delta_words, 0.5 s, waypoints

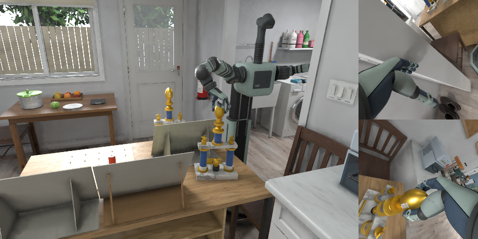R 205 352 1099, 0 100 0, 91 0 -41, 50, tips 13 6 104, 20 69 105, 5 67 105, -8 34 55. L 1000 459 1679, 1 100 0, 37 0 93, 81, tips 13 10 103, 18 -89 104, 3 -90 105, -11 -90 102. Base. Camera 1507, 0 34 94, 100 -1 0

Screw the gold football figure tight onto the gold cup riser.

R down 1 near 1 cw 53 close 20t502531494i499486498m499485496r500500496 L left 1 away 1 B500500500
